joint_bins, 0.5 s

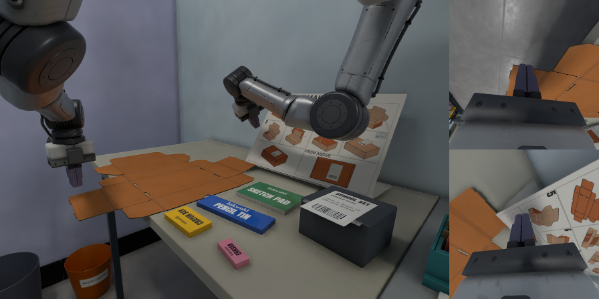R joints 6 -10 0 105 -49 -100 12, 440 -282 164, 9 -61 -79, -45 -73 51, 0. L joints 42 20 -49 49 44 -74 20, 593 259 38, -1 -1 -100, 3 -100 1, 0. Torso joints 499. Base. Camera -85 368 260, 70 -67 -23, -69 -72 1

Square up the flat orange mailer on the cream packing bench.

131 127 121 120 143 119 210 107 129 128 128 127 129 128 125 14 128 128 128 128
